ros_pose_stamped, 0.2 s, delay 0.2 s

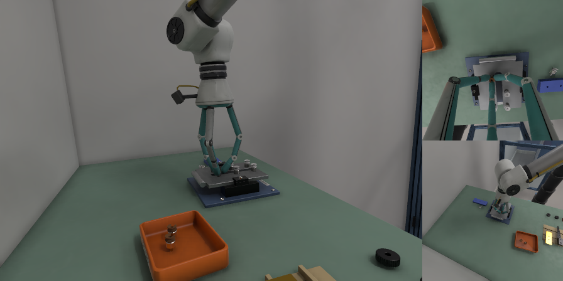R 515 -392 935, 0 1 -100, -63 -78 -1, 9, tips 0 -13 199, 10 4 199, -9 3 199. Base. Camera 723 139 1111, -34 -92 -19, -93 35 -6
pose: {position: {x: 0.5149, y: -0.3916, z: 0.9354}, orientation: {x: -0.943, y: 0.333, z: 0.002, w: 0.003}}
gripper: {position: 0.0090}
thumb: {thumb_x: 0.0000, thumb_y: -0.0132, thumb_z: 0.1991}
index: {index_x: 0.0097, index_y: 0.0039, index_z: 0.1987}
middle: {middle_x: -0.0086, middle_y: 0.0029, middle_z: 0.1988}
base: {forward: 0.0000, left: 0.0000, turn_left: 0.000}

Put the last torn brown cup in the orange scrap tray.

pose: {position: {x: 0.5178, y: -0.3883, z: 0.9358}, orientation: {x: -0.943, y: 0.334, z: 0.000, w: 0.002}}
gripper: {position: 0.0000}
thumb: {thumb_x: 0.0000, thumb_y: 0.0017, thumb_z: 0.1941}
index: {index_x: -0.0044, index_y: -0.0014, index_z: 0.1933}
middle: {middle_x: 0.0065, middle_y: -0.0027, middle_z: 0.1929}
base: {forward: 0.0000, left: -0.0001, turn_left: 0.000}
